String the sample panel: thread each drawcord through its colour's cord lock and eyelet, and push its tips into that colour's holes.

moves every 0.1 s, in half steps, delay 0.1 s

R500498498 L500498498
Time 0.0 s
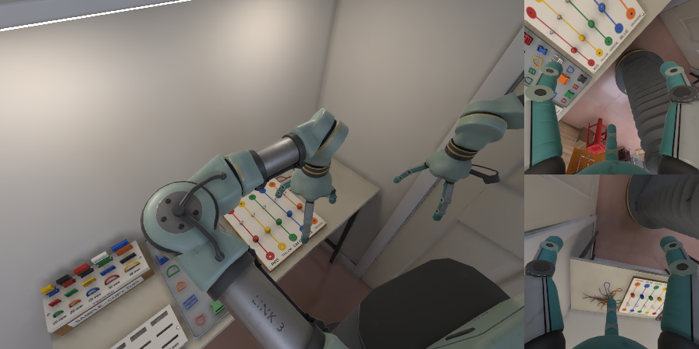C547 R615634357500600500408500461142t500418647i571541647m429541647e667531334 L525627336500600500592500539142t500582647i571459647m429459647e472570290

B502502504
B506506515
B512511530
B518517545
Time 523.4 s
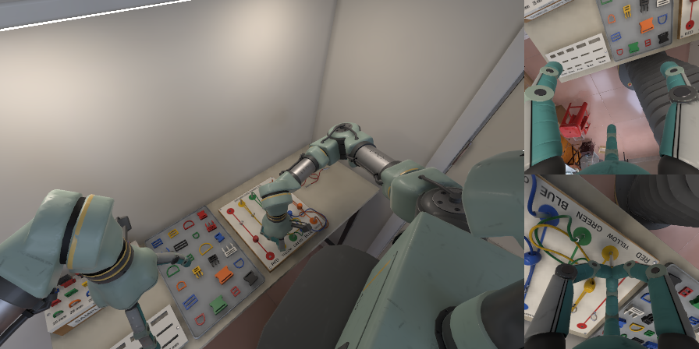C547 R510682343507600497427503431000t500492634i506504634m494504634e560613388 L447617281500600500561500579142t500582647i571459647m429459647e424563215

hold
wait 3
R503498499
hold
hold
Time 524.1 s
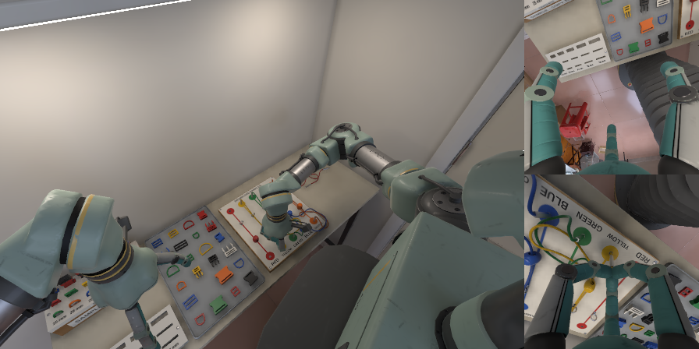C547 R510682343507600497427503431000t500492634i506504634m494504634e560613388 L447617281500600500561500579142t500582647i571459647m429459647e424563215

R503500499
hold
R503500499
R503500499
R503502499
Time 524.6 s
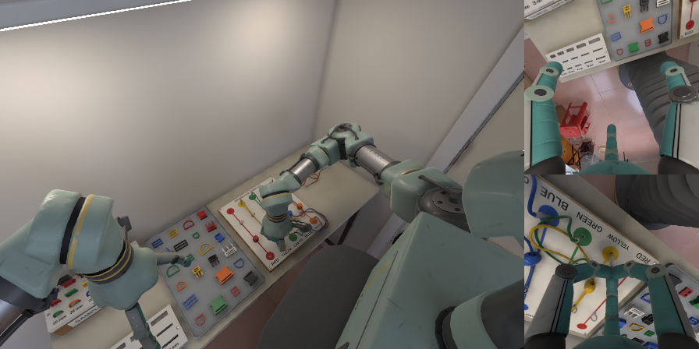C547 R510682343507600497427503431000t500492634i506504634m494504634e560613388 L447617281500600500561500579142t500582647i571459647m429459647e424563215

hold
hold
hold
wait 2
R505498498501500503500
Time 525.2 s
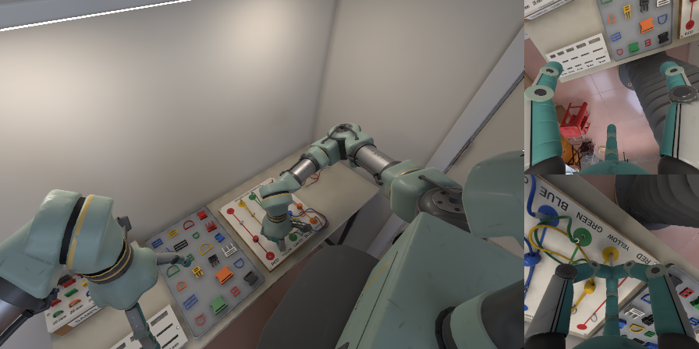C547 R510682343507600497427503431000t500492634i506505634m494505634e560613388 L447617281500600500561500579142t500582647i571459647m429459647e424563215

R510498498502500505500
R512500497503500508500
R512502497503500508500
R511504496503500508500
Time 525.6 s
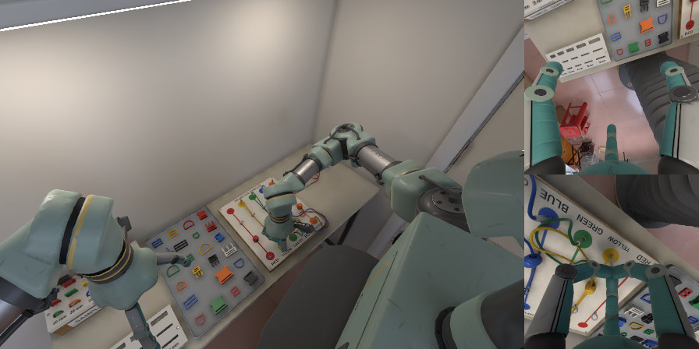C547 R512682343504600499427502431000t500492634i506505634m494505634e562613388 L447617281500600500561500579142t500582647i571459647m429459647e424563215

R508504497503500508500
R505506498
R504510500
R503512499
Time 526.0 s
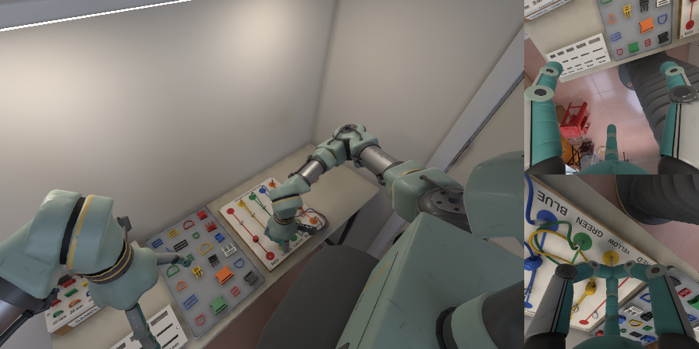C547 R513683343500600500427500431000t500493634i506505634m494505634e564614389 L447617281500600500561500579142t500582647i571459647m429459647e424563215

R503514499
R503514499
R503512499
R503510499
